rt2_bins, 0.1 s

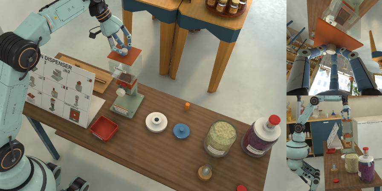R 533 -206 391, 0 -55 -83, 100 1 0, 18, tips 0 -30 148, 10 6 148, -8 5 148. Base. Camera -179 -622 1203, 53 24 -82, 44 -90 2

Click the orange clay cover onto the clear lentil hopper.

0 127 127 126 131 127 127 249 128 128 128 128 128 128 128 128 128 128 128 128
